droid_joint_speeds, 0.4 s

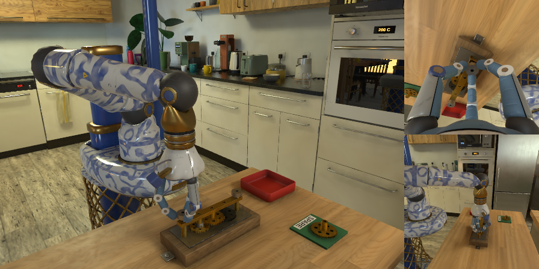R joints 70 61 85 101 -62 80 -145, 494 -146 942, 0 0 -100, -99 13 0, 20, tips 0 -17 146, 17 9 147, -15 9 146. Torso joints 508. Base. Camera 932 -462 1288, -72 62 -31, 65 76 -2

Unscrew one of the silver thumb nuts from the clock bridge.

[0.00, -0.01, 0.01, -0.01, 0.02, 0.01, -0.01, 0.96, 0.000, 0.000, 0.000, 0.000, 0.000, 0.000, 0.000, 0.000, 0.000, 0.000, 0.000, 0.000, 0.000]
